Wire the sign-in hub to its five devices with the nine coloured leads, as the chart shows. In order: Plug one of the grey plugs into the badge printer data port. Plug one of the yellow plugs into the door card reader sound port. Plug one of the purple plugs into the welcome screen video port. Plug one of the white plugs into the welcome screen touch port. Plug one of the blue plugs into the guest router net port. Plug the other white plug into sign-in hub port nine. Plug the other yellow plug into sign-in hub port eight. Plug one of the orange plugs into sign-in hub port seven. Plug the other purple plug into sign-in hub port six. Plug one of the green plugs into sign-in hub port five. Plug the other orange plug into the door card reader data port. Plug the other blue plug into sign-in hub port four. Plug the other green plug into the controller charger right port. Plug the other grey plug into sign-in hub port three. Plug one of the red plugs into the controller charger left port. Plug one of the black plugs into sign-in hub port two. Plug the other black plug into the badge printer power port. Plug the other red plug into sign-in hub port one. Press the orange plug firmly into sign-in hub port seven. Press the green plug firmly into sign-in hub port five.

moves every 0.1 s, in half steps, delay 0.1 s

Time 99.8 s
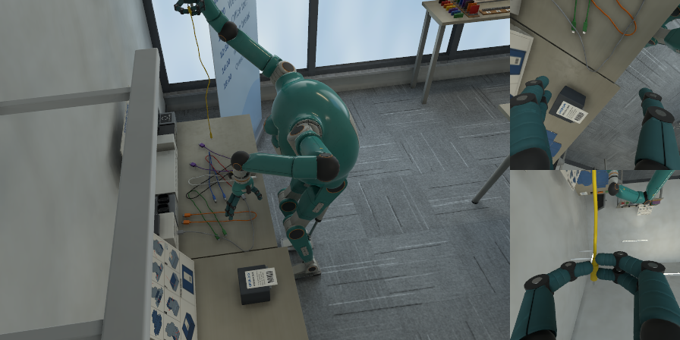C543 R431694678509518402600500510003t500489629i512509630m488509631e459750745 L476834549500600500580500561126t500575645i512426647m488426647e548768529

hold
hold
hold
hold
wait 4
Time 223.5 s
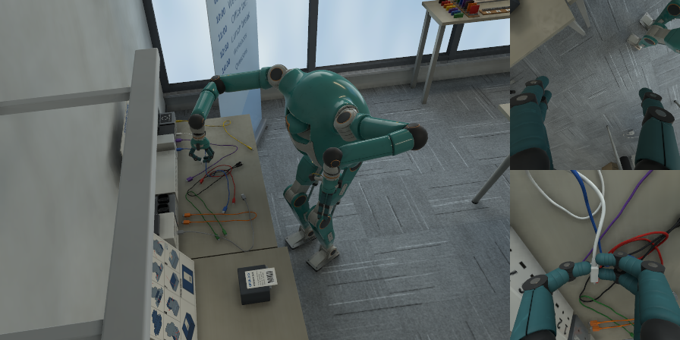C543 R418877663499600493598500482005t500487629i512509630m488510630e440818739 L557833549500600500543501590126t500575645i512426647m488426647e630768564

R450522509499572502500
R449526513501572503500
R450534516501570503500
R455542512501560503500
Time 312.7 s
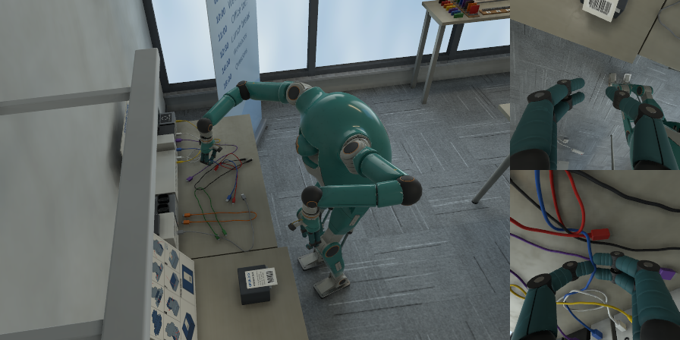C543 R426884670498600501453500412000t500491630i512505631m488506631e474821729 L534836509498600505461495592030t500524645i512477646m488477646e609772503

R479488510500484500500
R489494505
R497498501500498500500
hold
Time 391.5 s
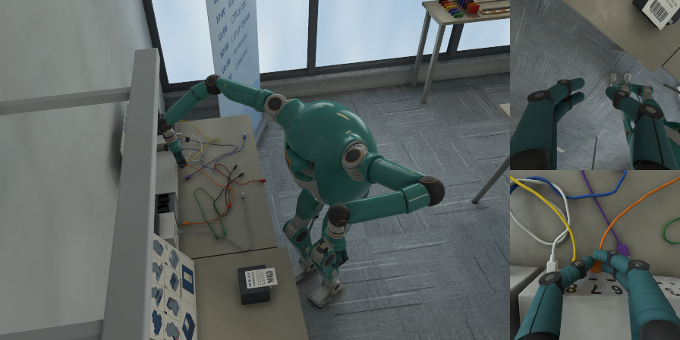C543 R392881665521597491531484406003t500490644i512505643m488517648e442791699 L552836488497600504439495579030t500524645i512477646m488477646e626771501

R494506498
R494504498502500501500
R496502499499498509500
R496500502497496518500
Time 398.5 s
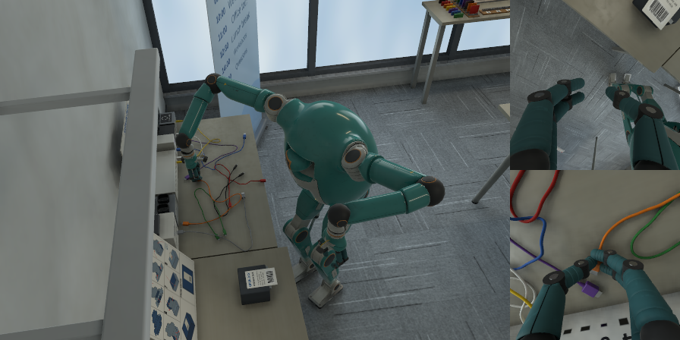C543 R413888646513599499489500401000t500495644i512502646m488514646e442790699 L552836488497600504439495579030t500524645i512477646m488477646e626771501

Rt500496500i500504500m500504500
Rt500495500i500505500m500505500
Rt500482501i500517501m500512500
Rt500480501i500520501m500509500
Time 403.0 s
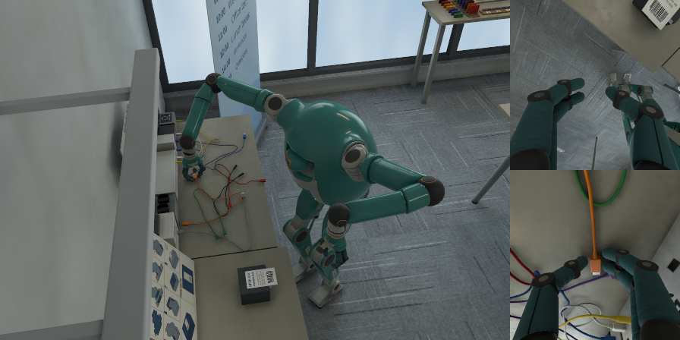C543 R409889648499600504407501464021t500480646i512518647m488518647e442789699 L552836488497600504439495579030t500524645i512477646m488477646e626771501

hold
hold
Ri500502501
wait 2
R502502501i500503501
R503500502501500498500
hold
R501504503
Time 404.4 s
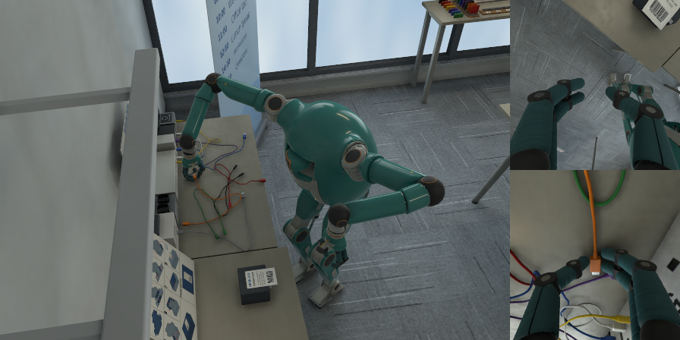C543 R409889648499600504407500464015t500484646i512517647m488516647e442789699 L552836488497600504439495579030t500524645i512477646m488477646e626771501

Ri500495500
Rt500499500i500495500
Ri500495500
Ri500496500
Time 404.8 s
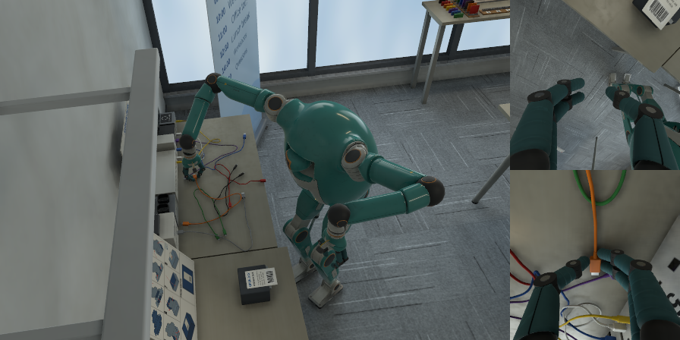C543 R409889648499600504407500464013t500483645i512511646m488515647e442790699 L552836488497600504439495579030t500524645i512477646m488477646e626771501

Rt500502499i500501500m500498499
Rt500506498i500498499m500495498
Rt500509496i500496498m500492497
Rt500510496i500493497m500492497
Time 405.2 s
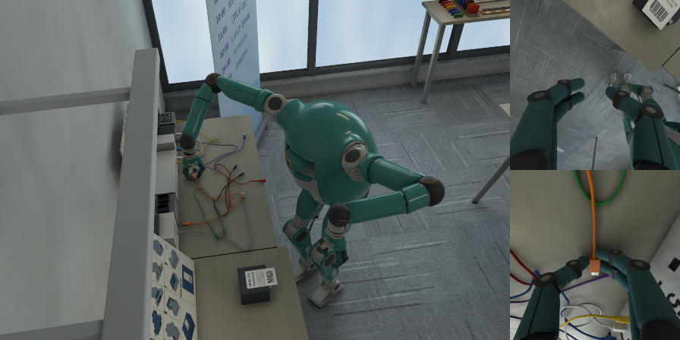C543 R409889648499600504407501464011t500484646i512510646m488515647e442790699 L552836488497600504439495579030t500524645i512477646m488477646e626771501

Rm500492497
R502500501i500494498
R502490501
R500476500
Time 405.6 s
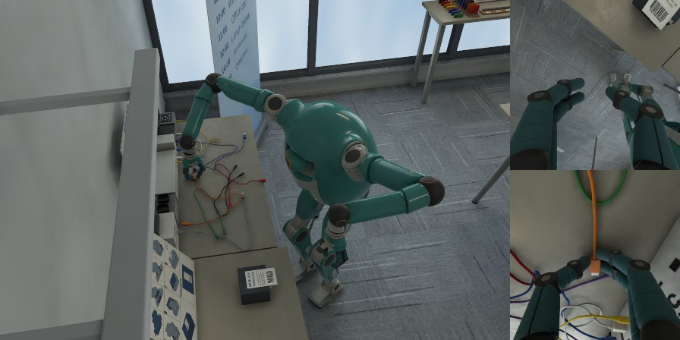C543 R409889649499600504407501464009t500485645i512509646m488514646e442790699 L552836488497600504439495579030t500524645i512477646m488477646e626771501

R499462497
R501454498
R500460500
R498472499
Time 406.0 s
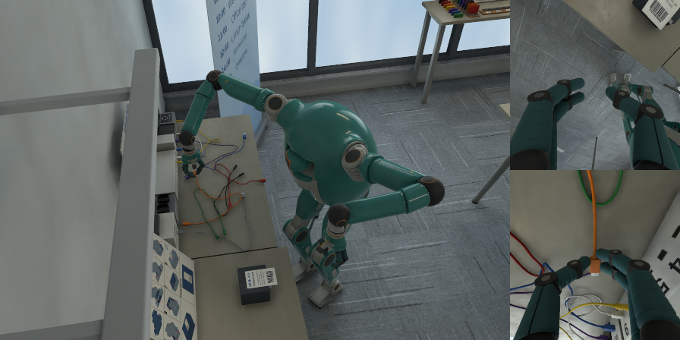C543 R409882648499600504407501464009t500485645i512509646m488514646e444786702 L552836488497600504439495579030t500524645i512477646m488477646e626771501

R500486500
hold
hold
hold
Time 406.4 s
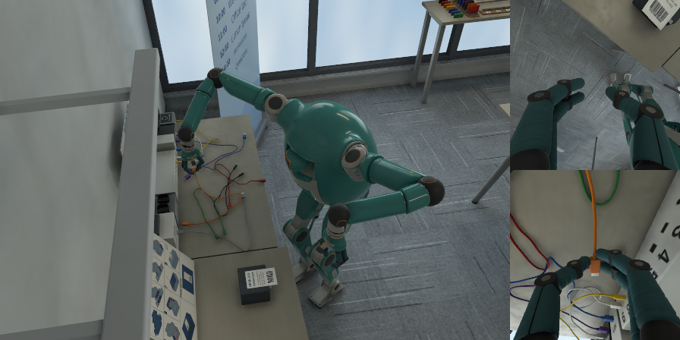C543 R409878649499600505407501464009t500485645i512509646m488514646e445785703 L552836488497600504439495579030t500524645i512477646m488477646e626771501

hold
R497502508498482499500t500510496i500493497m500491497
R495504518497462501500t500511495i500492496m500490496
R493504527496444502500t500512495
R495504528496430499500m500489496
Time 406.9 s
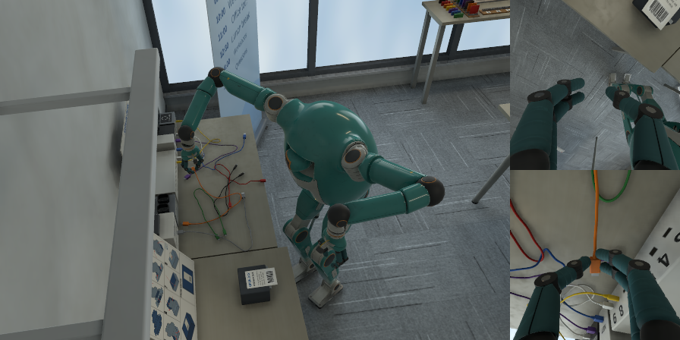C543 R408879651498600503415500447009t500486645i512509646m488514646e446785704 L552836488497600504439495579030t500524645i512477646m488477646e626771501

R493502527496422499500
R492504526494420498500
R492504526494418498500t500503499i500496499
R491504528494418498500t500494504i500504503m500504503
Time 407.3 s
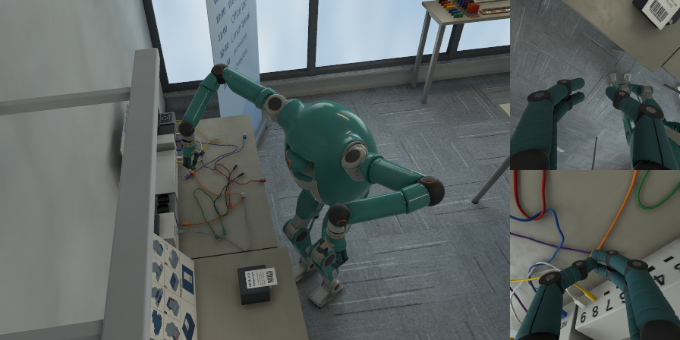C543 R407879657497600498459497409000t500495641i512503643m488505643e449783708 L552836488497600504439495579030t500524645i512477646m488477646e626771501

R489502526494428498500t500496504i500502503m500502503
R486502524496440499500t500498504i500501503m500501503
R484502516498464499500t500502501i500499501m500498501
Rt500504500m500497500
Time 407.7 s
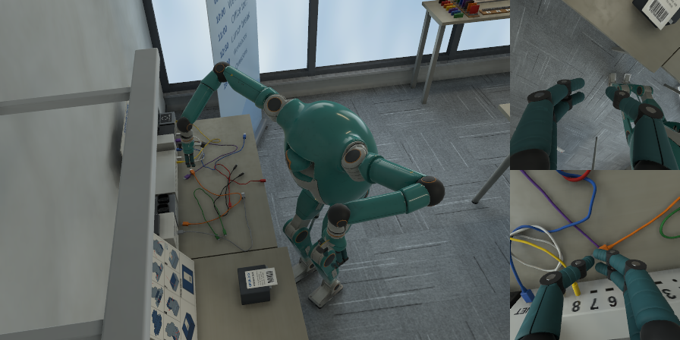C543 R404880663498600494507494400000t500491646i512506647m488507646e451782710 L552836488497600504439495579030t500524645i512477646m488477646e626771501

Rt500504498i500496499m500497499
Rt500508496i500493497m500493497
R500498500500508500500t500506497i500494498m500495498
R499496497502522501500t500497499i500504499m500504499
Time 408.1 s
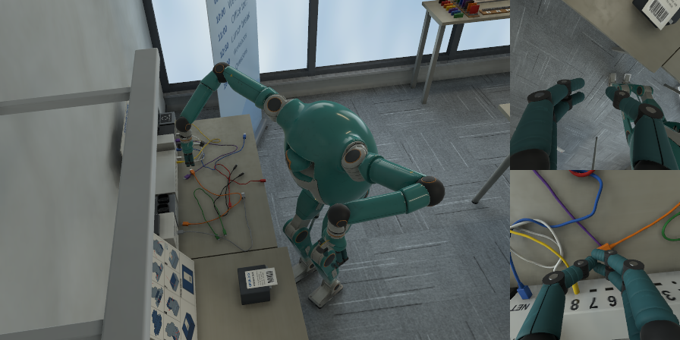C543 R403880663499600494509494401000t500495644i512503646m488504646e451782710 L552836488497600504439495579030t500524645i512477646m488477646e626771501

R501492496503540502500t500486501i500515501m500515501
R500490493505556503500t500483501i500516500m500517501
R500490493506568502500i500515501m500514501
R501492491506574502500t500493501
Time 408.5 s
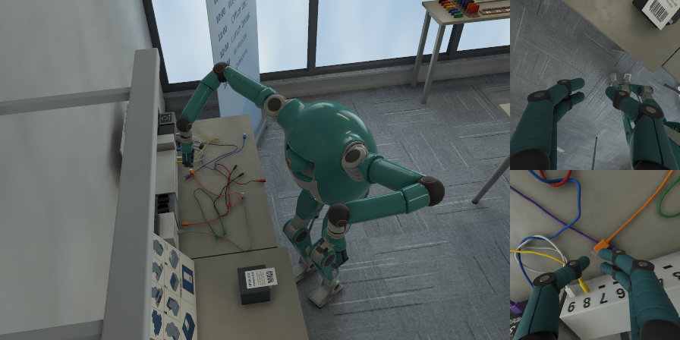C543 R403878662496600497475496403018t500481645i512516646m488517646e451782710 L552836488497600504439495579030t500524645i512477646m488477646e626771501

R501494491506576502500
R502498490506572499500
R500502490506564499500
R500504493504550501500
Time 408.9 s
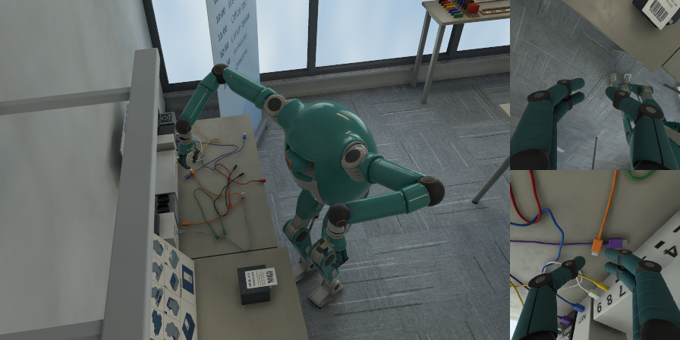C543 R404877660497600502428500431028t500477646i512522647m488522646e450783708 L552836488497600504439495579030t500524645i512477646m488477646e626771501

R501506496502534501500
R499504497500516500500
hold
hold
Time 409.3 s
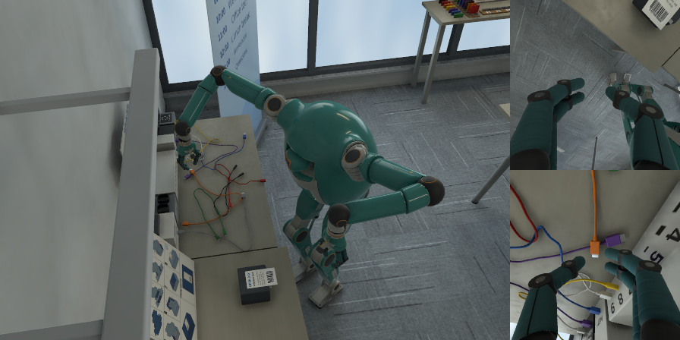C543 R404878659498600504415501447028t500477646i512522647m488522646e448785707 L552836488497600504439495579030t500524645i512477646m488477646e626771501

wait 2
R501508506499514502500t500502499i500499500
R500516510496530502500t500505498i500497499m500497499
R500522510495540504500t500502500i500499500m500499500
R499522509494546505500t500504499i500497499m500497499
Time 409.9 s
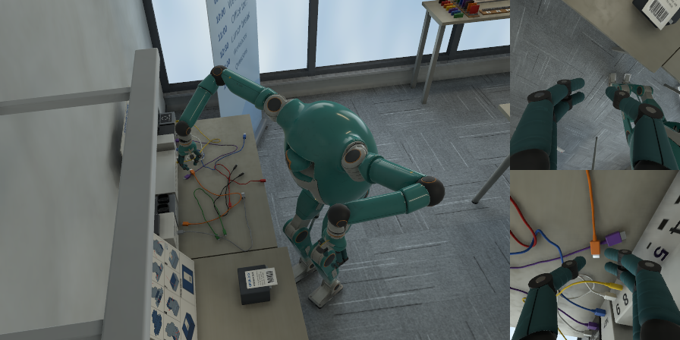C543 R404880660498600503410500457025t500479645i512521646m488521646e448785707 L552836488497600504439495579030t500524645i512477646m488477646e626771501

R500522507495540507500t500507498i500495499m500495499
R501522506497528505500t500500501i500500501m500500501
R502528504499516502500t500502500i500498500m500499500
R501528503t500496502i500501501m500501501
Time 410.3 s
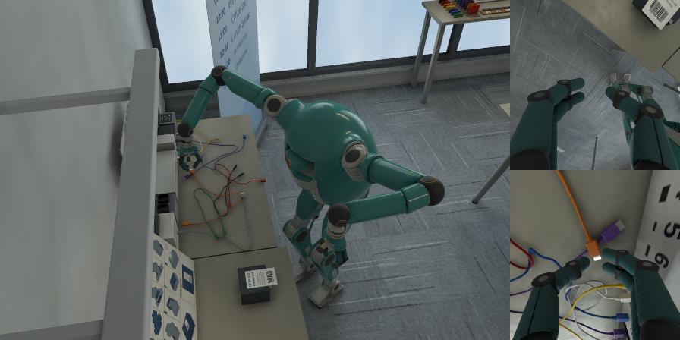C543 R404885661495600500401495484017t500484644i512518646m488518646e449785708 L552836488497600504439495579030t500524645i512477646m488477646e626771501

R499518502t500497501
hold
Ri500501500
hold
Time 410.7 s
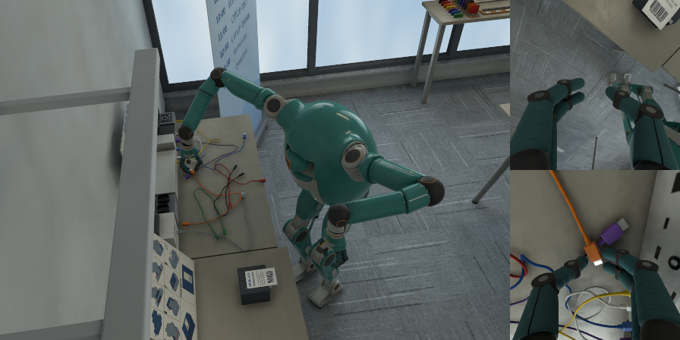C543 R403889662495600500401495487021t500481645i512519647m488519646e448787707 L552836488497600504439495579030t500524645i512477646m488477646e626771501

Rt500499500
Rt500498500
hold
hold
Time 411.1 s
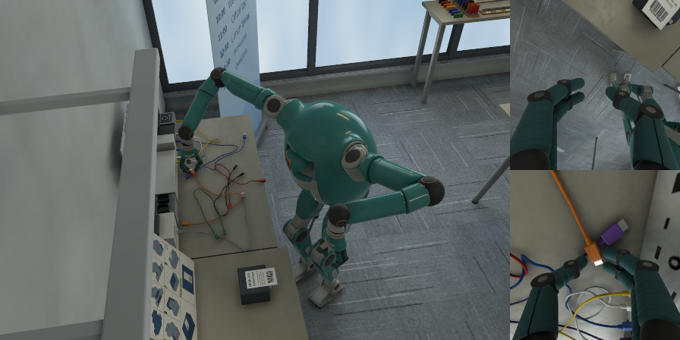C543 R403889662495600500401495487022t500480645i512519647m488519647e448787707 L552836488497600504439495579030t500524645i512477646m488477646e626771501

hold
R501500498t500504500i500495500m500495500
R502500497
Rt500505500
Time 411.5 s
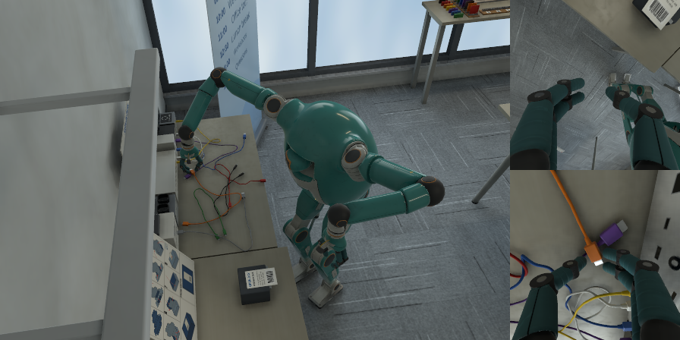C543 R404889661495600500401495487021t500480645i512519647m488518647e448787707 L552836488497600504439495579030t500524645i512477646m488477646e626771501

Rt500503499i500498499m500498499
Rt500502500i500499500m500499500
Rt500503499i500497499m500497499
R500498500t500506498i500495499m500495499
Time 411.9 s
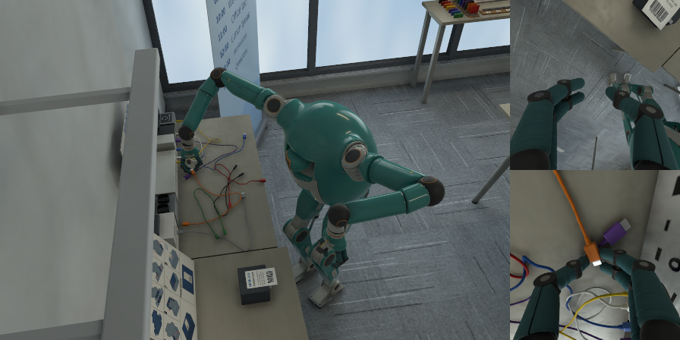C543 R404889661495600500401495487014t500484645i512515646m488514646e448787707 L552836488497600504439495579030t500524645i512477646m488477646e626771501

Rt500503499i500496499m500497499
R504498505t500503499
R509498511
R514500515
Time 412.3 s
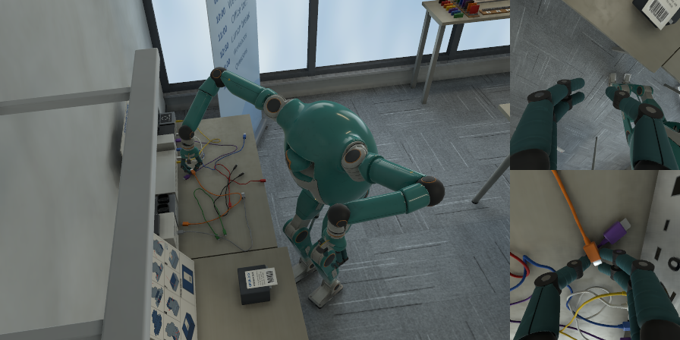C543 R404888661495600500401495487010t500485645i512514647m488512646e448787708 L552836488497600504439495579030t500524645i512477646m488477646e626771501

R516500516t500502499
R514500515t500502500i500497499
R509502511
R504504508
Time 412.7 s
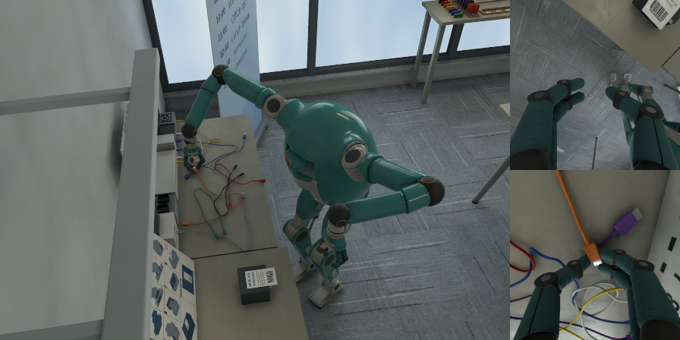C543 R407888665495600500401495487011t500485645i512514647m488512646e450785710 L552836488497600504439495579030t500524645i512477646m488477646e626771501

hold
Rt500502499
Rt500501500m500500501
Ri500498500
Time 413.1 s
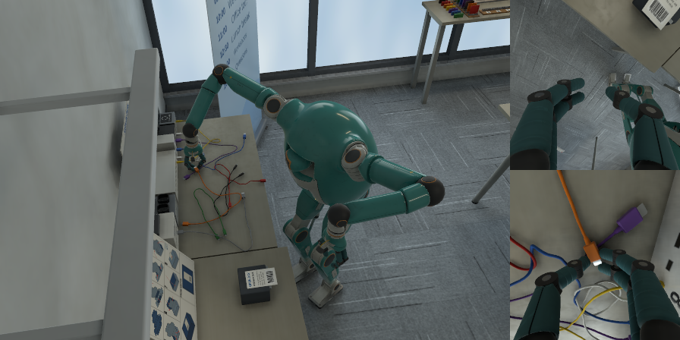C543 R408889666495600500401495487011t500485645i512514647m488512646e451785710 L552836488497600504439495579030t500524645i512477646m488477646e626771501

hold
hold
hold
Rt500500499i500498499m500501500
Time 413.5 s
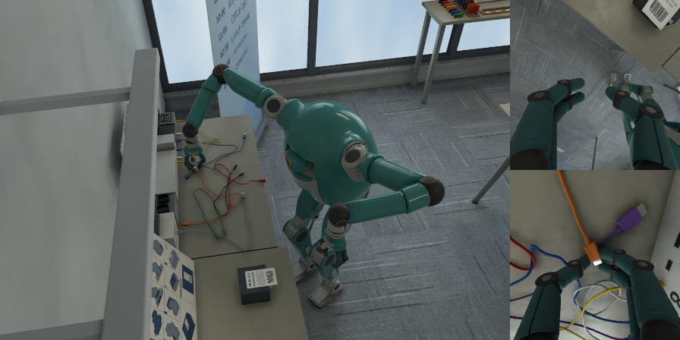C543 R408889666495600500401495487011t500485646i512515647m488512647e451785710 L552836488497600504439495579030t500524645i512477646m488477646e626771501

Rt500497500i500501499m500504500
Rt500494500i500505499m500507500
Rt500494500i500506500m500507500
Rt500495500
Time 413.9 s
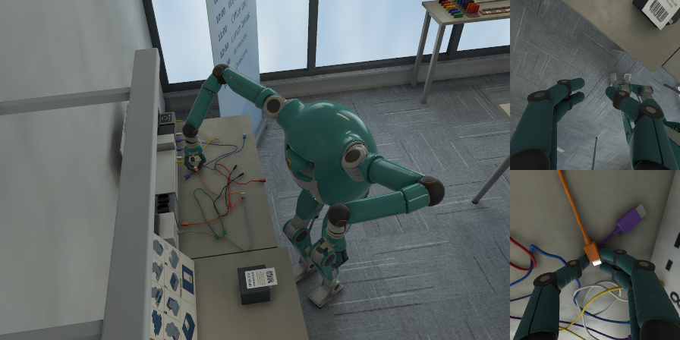C543 R408889666495600500401495487016t500483645i512516646m488515647e451785710 L552836488497600504439495579030t500524645i512477646m488477646e626771501

Rt500496500m500503500
hold
hold
hold
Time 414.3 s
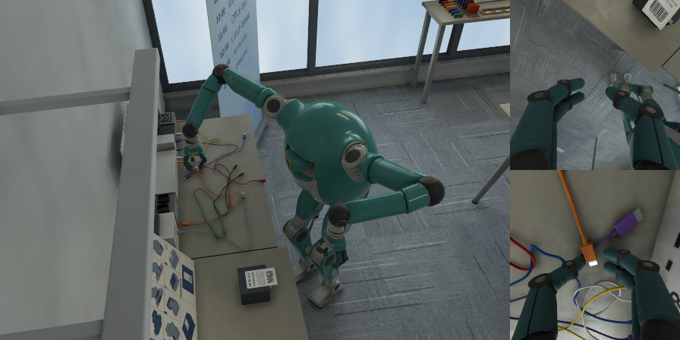C543 R408889666495600500401495487026t500478645i512520647m488520647e451785710 L552836488497600504439495579030t500524645i512477646m488477646e626771501

R500498500
R502494497500494500500
R504494491500480500500t500500501
R506496487503470499500t500501500
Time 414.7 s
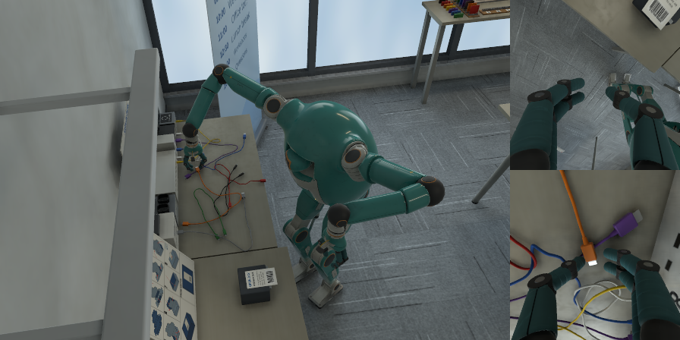C543 R408888665495600500401495485027t500477645i512520647m488521647e451784710 L552836488497600504439495579030t500524645i512477646m488477646e626771501

R507498486504464498500
R506500485504464498500
R507502486503466499500
R505504489503476499500e494498491
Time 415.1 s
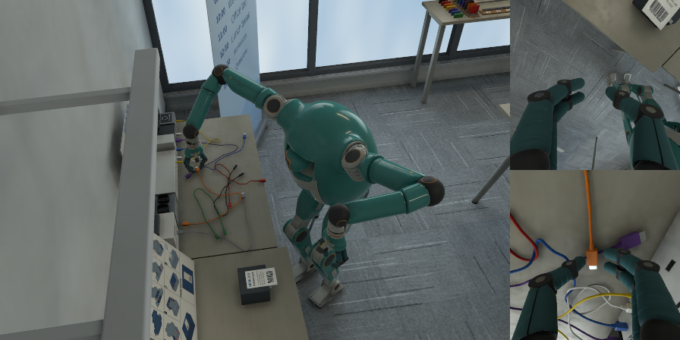C543 R409888662495600501408496461026t500478645i512520647m488521647e450785709 L552836488497600504439495579030t500524645i512477646m488477646e626771501

R502508497500488500500
hold
hold
hold
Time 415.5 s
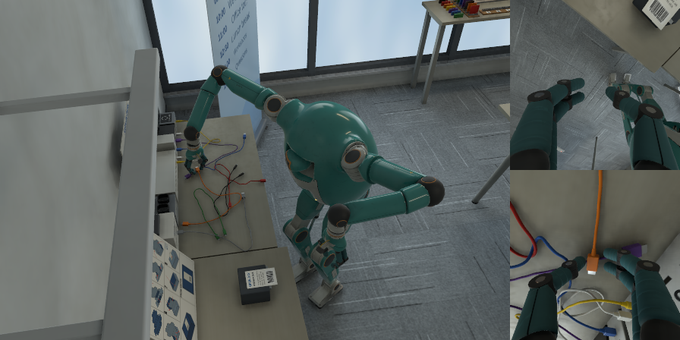C543 R410889661495600501414496450026t500478645i512520647m488521647e449785708 L552836488497600504439495579030t500524645i512477646m488477646e626772501

R498502499
hold
hold
hold
R502500501500508500500
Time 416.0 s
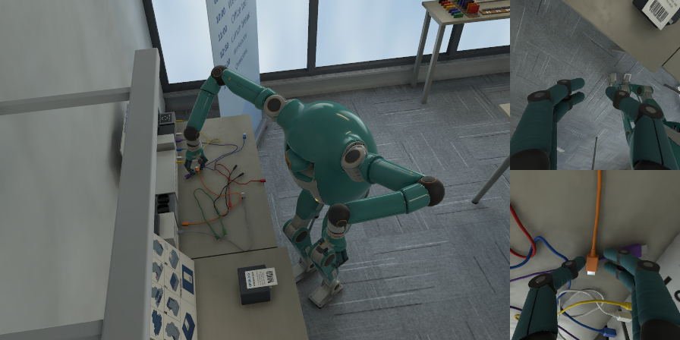C543 R410889661495600501413496450026t500478645i512520647m488521647e449785708 L552836488497600504439495579030t500524645i512477646m488477646e626772501

R504502501498516499500
R504502501498520499500
R503502502498518499500
R502500501500510500500
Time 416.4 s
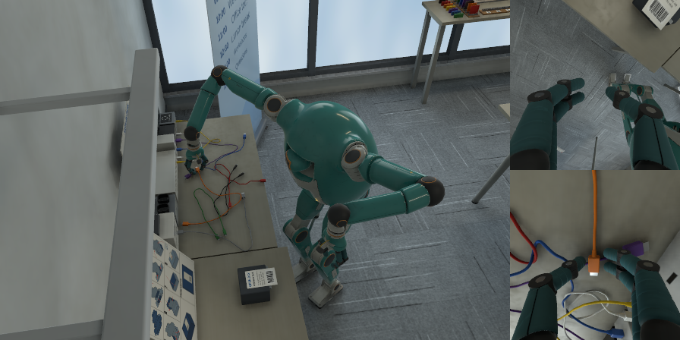C543 R410889661496600501409496459026t500478645i512520647m488521647e449785708 L552836488497600504439495579030t500524645i512477646m488477646e626772501

R500500500500504500500
hold
hold
Rt500504500i500496500m500496500
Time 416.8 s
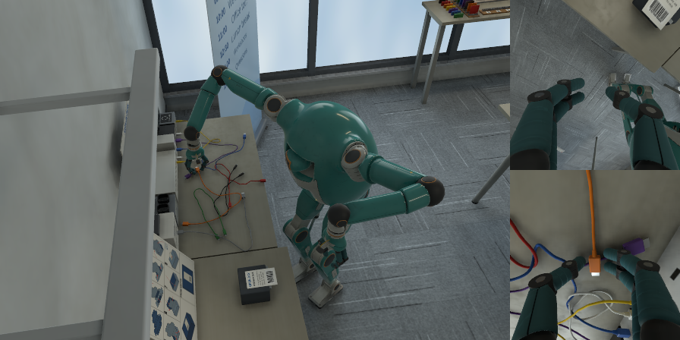C543 R411889661496600500407497463026t500478645i512520647m488521647e449785708 L552836488497600504439495579030t500524645i512477646m488477646e626772501

Ri500495500m500495500
Rt500504500i500495500m500495500
Rt500504500i500495500m500495500
Rt500504500i500495500m500495500
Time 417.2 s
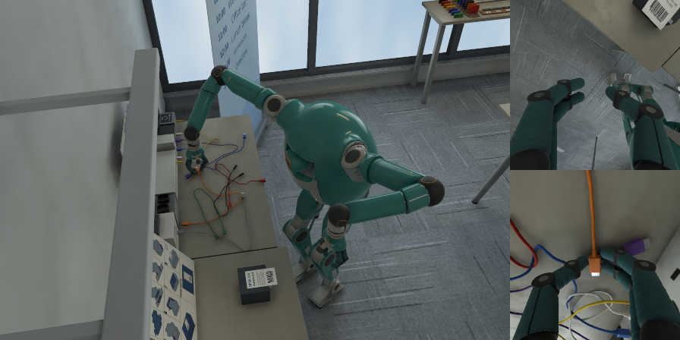C543 R411889661496600500407497463017t500482645i512516647m488516647e449785708 L552836488497600504439495579030t500524645i512477646m488477646e626772501

Rt500504500i500495500m500495500
Rt500501500i500499500m500499500
Rt500504498i500497498m500496498
Rt500507497i500495497m500494497
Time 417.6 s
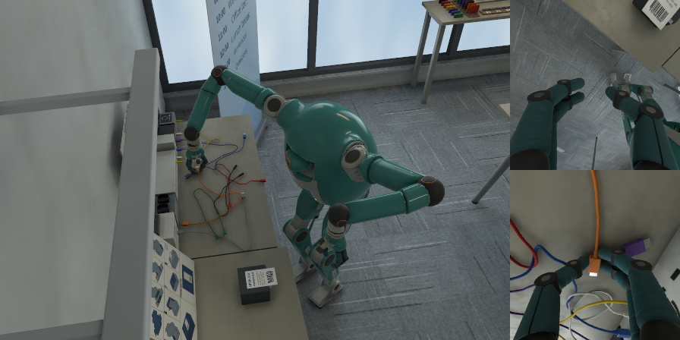C543 R411889661496600500407497463013t500484646i512513647m488514647e449785708 L552836488497600504439495579030t500524645i512477646m488477646e626772501

Rt500510496i500493497m500492497
hold
Ri500493498
Rm500492497
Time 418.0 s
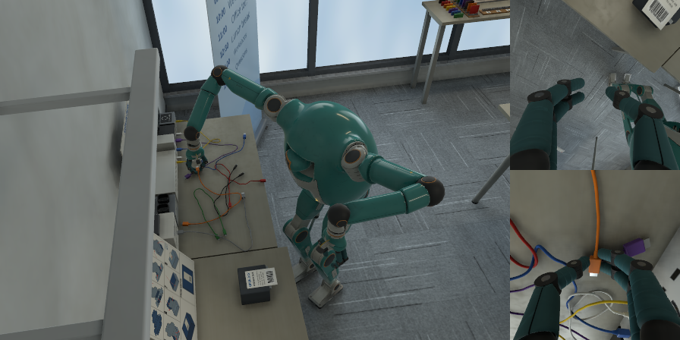C543 R411889661496600500407497463010t500485645i512512646m488513647e449785708 L552836488497600504439495579030t500524645i512477646m488477646e626772501

hold
R500498500
R500486500
R500474500
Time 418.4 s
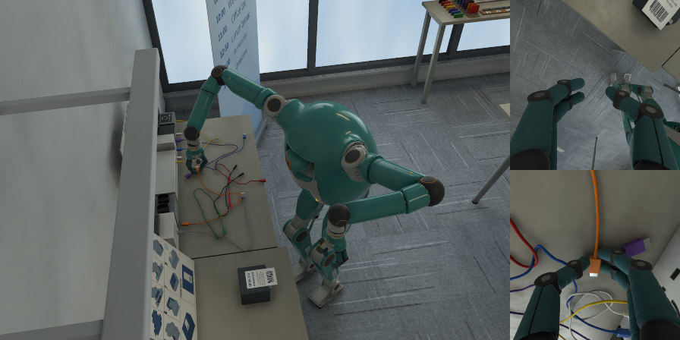C543 R411889661496600501407497463010t500485645i512512646m488513647e449785709 L552836488497600504439495579030t500524645i512477646m488477646e626772501

R500468500
R500470500
R500482500
hold
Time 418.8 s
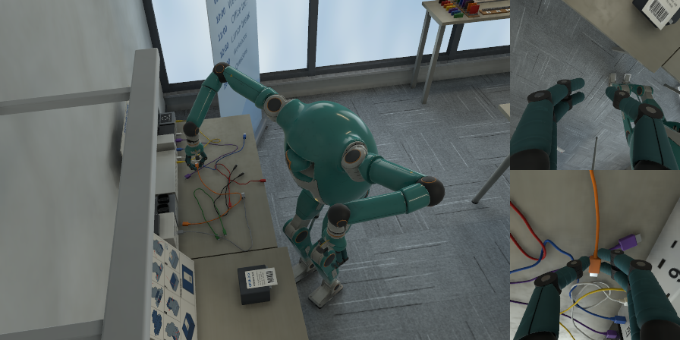C543 R411883661496600500407496463010t500485645i512512646m488513647e451783710 L552836488497600504439495579030t500524645i512477646m488477646e626772501

R500500500
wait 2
R494500501500480500500
R489498505498458499500t500510496i500492497m500491497
R487498505499438497500
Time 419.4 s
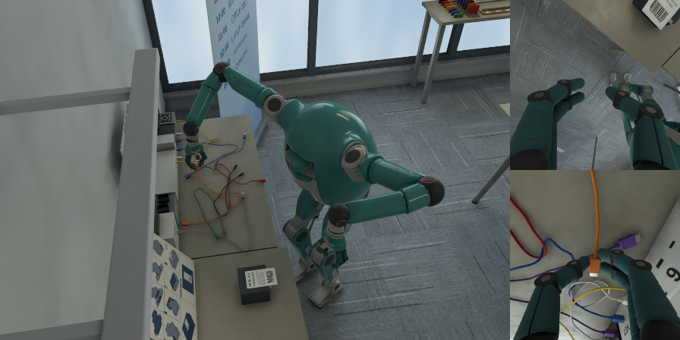C543 R410882661496600500409496458010t500485645i512512646m488513647e452782710 L552836488497600504439495579030t500524645i512477646m488477646e626772501

R487498505499424497500
R487498505497418498500
R487498505497414498500
R487500505499412497500
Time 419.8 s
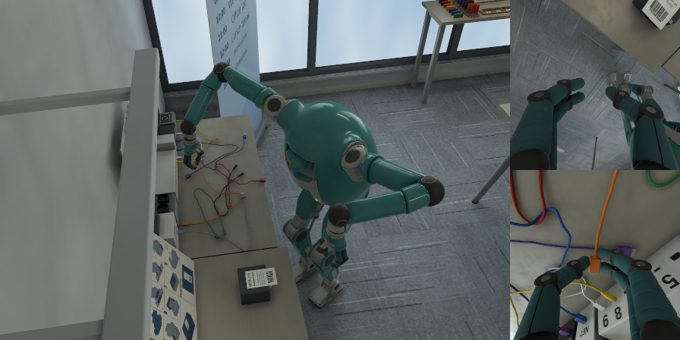C543 R407882662497600498443496418010t500485645i512511646m488513647e452783710 L552836488497600504439495579030t500524645i512477646m488477646e626772501

R486500503499414497500
R486498503499424497500
R485498504498436499500
R475500505498458499500
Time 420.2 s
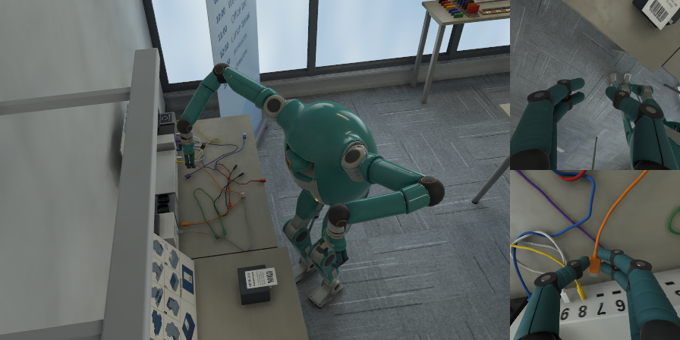C543 R404882663499600497503497400010t500485645i512511646m488513647e451784710 L552836488497600504439495579030t500524645i512477646m488477646e626772501

R465502505498478499500
R460506501500492500500
R462510498
R475506497e486506481
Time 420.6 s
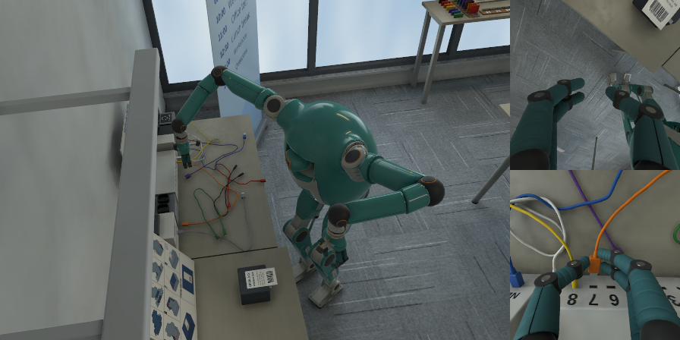C543 R397882664500600496523497403010t500485645i512511646m488513647e448786707 L552836488497600504439495579030t500524645i512477646m488477646e626772501

R493502500500500500500e492498490
hold
R502502501
hold
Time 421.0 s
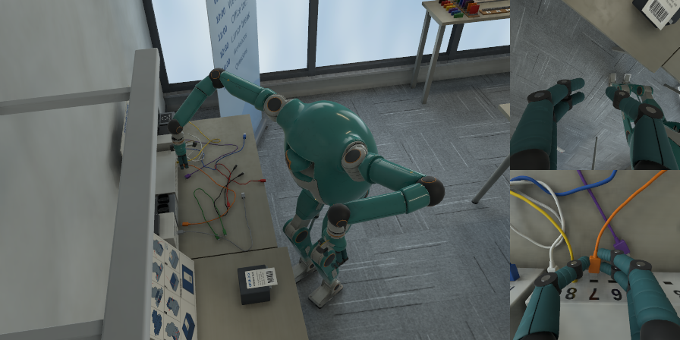C543 R394883664500600497523497403010t500485645i512511646m488513647e446787705 L552836488497600504439495579030t500524645i512477646m488477646e626771501

hold
hold
R494496498501500503500t500513495i500490496m500489496
R487494498502500504500t500514494i500489495m500488495
R488498496
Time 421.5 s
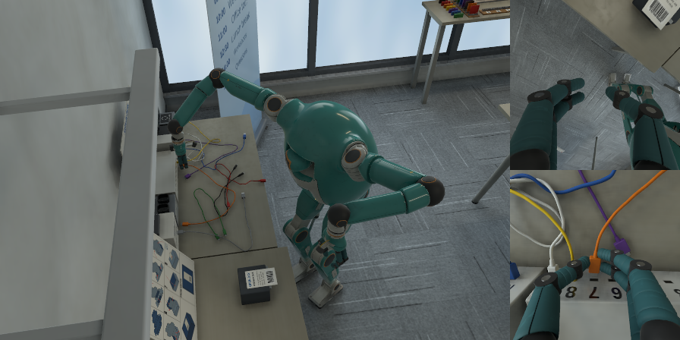C543 R393883664499600497523497403010t500485645i512511646m488513647e446787705 L552836488497600504439495579030t500524645i512477646m488477646e626771501

R492504497t500512495i500491496m500490496
R493506500t500510496i500493497m500491496
R494504501
R494500501502498501500
